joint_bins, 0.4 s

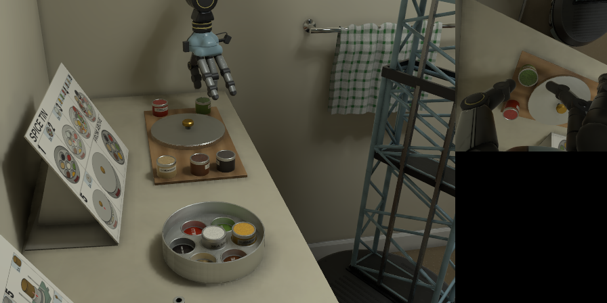R joints 90 73 30 99 -65 31 -101, 311 -568 99, 0 5 -100, 12 99 5, 60, tips 0 -43 176, 30 124 157, 0 40 178, -30 123 159. Torso joints 863. Camera 1235 704 711, -55 -69 -47, -78 62 2

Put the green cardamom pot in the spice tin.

124 139 123 118 126 124 127 87 128 132 128 128 128 128 128 124 128 128 128 128 128
